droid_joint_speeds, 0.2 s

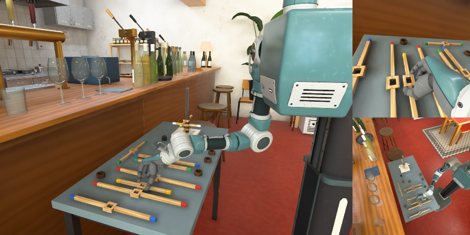R joints -5 16 -26 107 -19 -62 85, 480 -102 746, 29 31 -91, 76 -65 2, 24, tips 16 19 124, 15 72 125, 7 44 74, -10 40 66, -21 39 60. Torso joints 733. Base. Camera 264 592 1215, 13 -95 -28, -99 -13 1

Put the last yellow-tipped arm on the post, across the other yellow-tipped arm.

[0.00, 0.00, 0.00, 0.00, 0.00, 0.00, 0.00, 0.93, 0.003, 0.047, -0.013, 0.007, -0.043, -0.011, 0.000, 0.000, -0.008, 0.000, 0.003, -0.010, 0.002, 0.000, -0.008, 0.000, 0.000, 0.000, 0.00]
